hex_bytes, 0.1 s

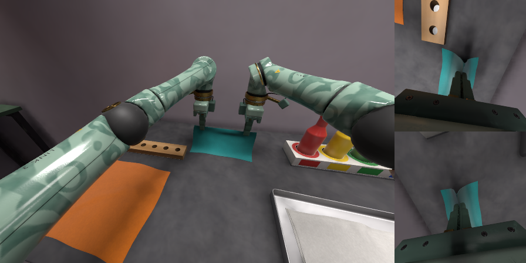R 192 290 421, -1 100 0, -23 0 -97, 2. L 21 292 462, 0 100 0, 22 0 97, 2. Base. Camera 1234, 0 57 82, 100 0 0

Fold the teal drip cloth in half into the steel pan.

7F881277C800800800FFF7FD7EE782800800800FBF800800800
